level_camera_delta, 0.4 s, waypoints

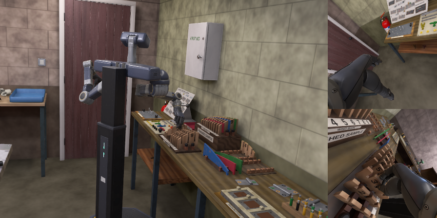R 148 603 2151, -19 97 -16, 41 -7 -91, 0, tips 16 39 124, 24 55 125, 6 53 125, -10 43 56, -22 42 51. L -536 422 2523, 0 100 -1, -44 -1 -90, 96, tips 15 12 123, 21 -106 124, 4 -106 125, -13 -107 122, -28 -104 102. Base. Camera 710, 2 22 98, 100 -7 0

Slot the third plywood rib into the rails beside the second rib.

R500509500499496499501t500512496i499494498m500494497r499500500l501500501 L500500500500500500500 B500500500
